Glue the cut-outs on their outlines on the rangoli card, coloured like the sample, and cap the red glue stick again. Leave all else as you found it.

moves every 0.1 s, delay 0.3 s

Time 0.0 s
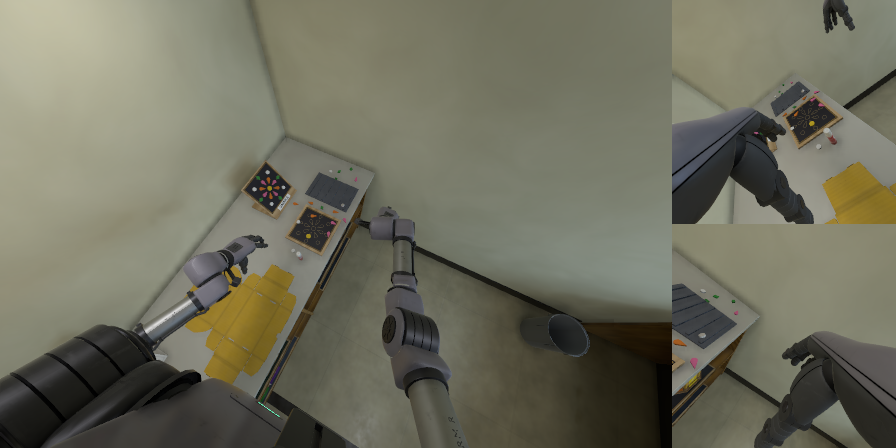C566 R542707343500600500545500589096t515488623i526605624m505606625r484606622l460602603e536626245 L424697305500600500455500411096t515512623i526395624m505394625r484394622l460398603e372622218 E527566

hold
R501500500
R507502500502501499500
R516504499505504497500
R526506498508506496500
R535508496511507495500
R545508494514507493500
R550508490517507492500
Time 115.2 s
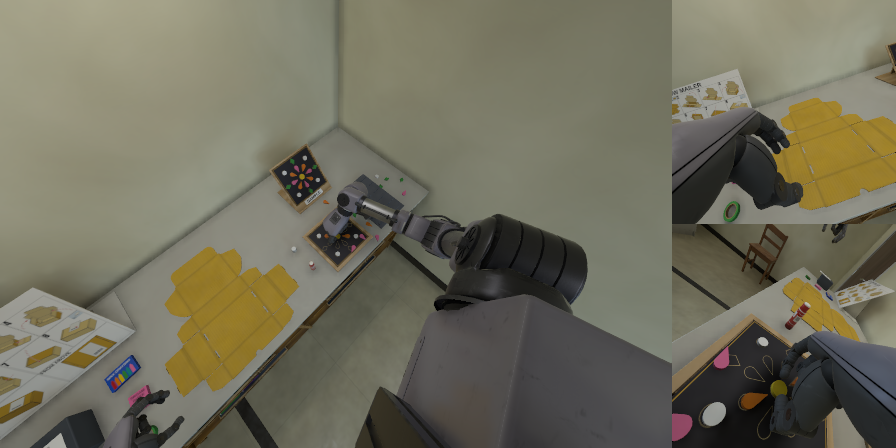C565 R502713337500600500428500431016t515523609i522563610m505544564r488542557l472539552e577641307 L406661207522594526577500436050t515486624i523421625m505421625r489459566l473462559e477641133 E440565

R543498500500504500500t500502500m500500504l500500503
R532501500500503500500t500502500m500500503r500500502
R520503500
R510502500r500500501
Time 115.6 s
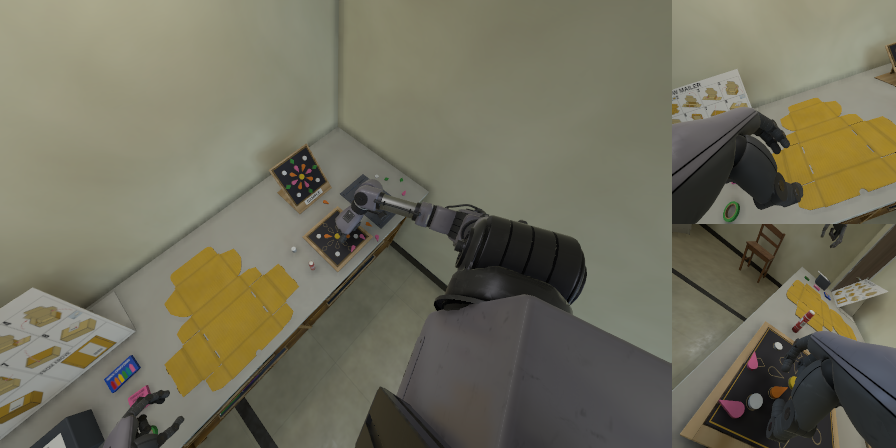C565 R518710337500600501424501435023t516520609i523572610m505543572r489540564l473537558e596629312 L406661207523594527577499436050t515486624i523421625m505421625r489459566l473462559e477641133 E440565

hold
R500500501500501500500
hold
R500501500
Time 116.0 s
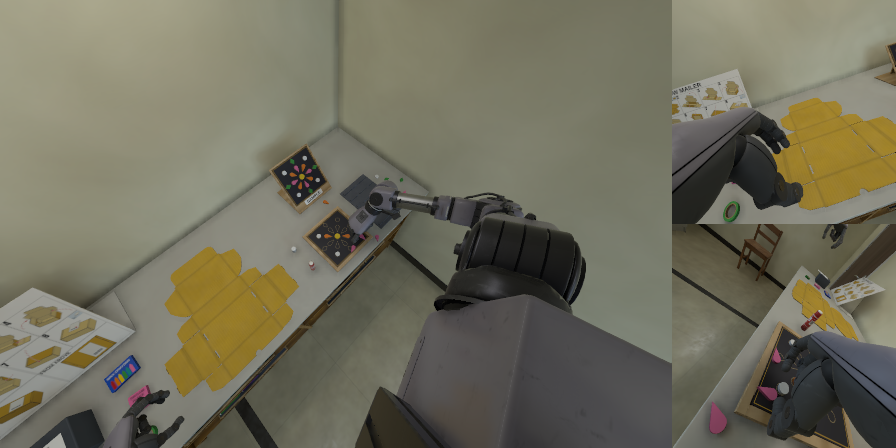C565 R526711337500600500423501436022t516521609i523572610m505544574r489540566l473538559e600624314 L406661207522594526577499436050t515486624i523421625m505421625r489459566l473462559e477641133 E440565

hold
hold
hold
R501505500500499500500t500503500i500496500
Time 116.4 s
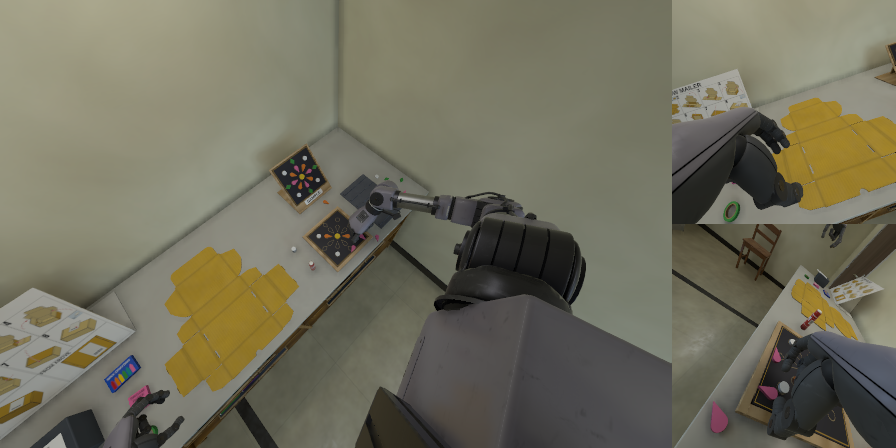C565 R526711337500600500422500437021t516521609i523572610m505544574r489540566l473538559e600624314 L406661207522594526577500436050t515486624i523421625m505421625r489459566l473462559e477641133 E440565

R501510500t500504500i500495500
R501511500500499500500t500504500i500495500
R500510500i500495500
R500507500t500502500i500495500
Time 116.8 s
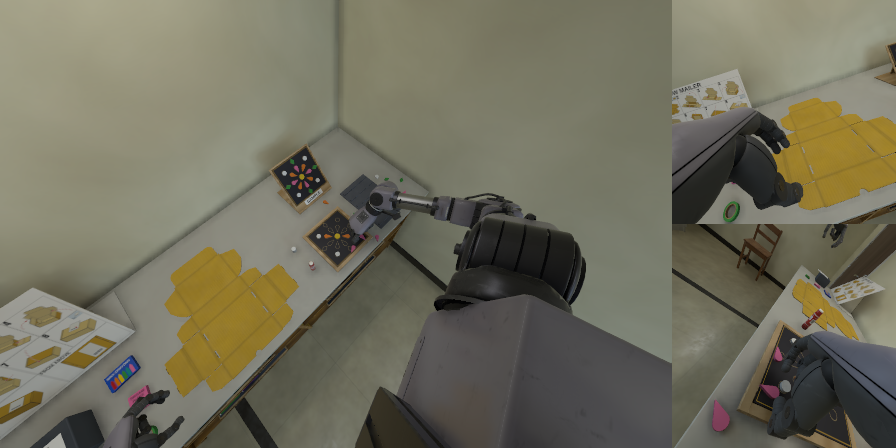C565 R526713338500600501423501436018t516523609i523569610m505544574r489540566l473538559e599626312 L406661207522594526577500436050t515486624i523421625m505421625r489459566l473462559e477641133 E440565

R500505500i500495500
Rt500502500i500495500
Rt500503500i500495500
Rt500504500i500494500
